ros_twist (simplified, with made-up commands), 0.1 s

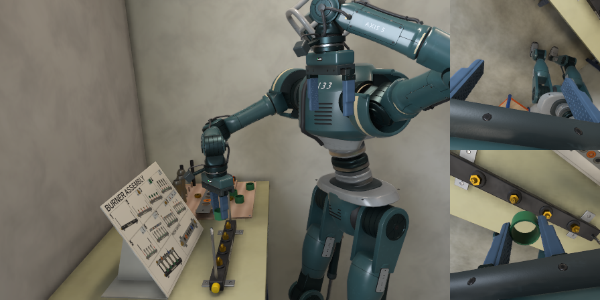R 444 -32 143, -1 0 -100, 18 -98 0, 36. L 290 308 475, 1 0 -100, 0 -100 0, 110. Base. Camera 842 1045 615, -36 -90 -24, -92 39 -8

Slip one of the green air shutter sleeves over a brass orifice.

right_twist: {linear: {x: 0.107, y: 0.190, z: -0.089}, angular: {x: 0.00, y: 0.00, z: 0.00}}
right_gripper: {position: 0.000}
left_twist: {linear: {x: 0.000, y: 0.000, z: 0.000}, angular: {x: 0.00, y: 0.00, z: 0.00}}
left_gripper: {position: 0.110}
cmd_vel: {linear: {x: 0.000, y: 0.000}, angular: {z: 0.00}}
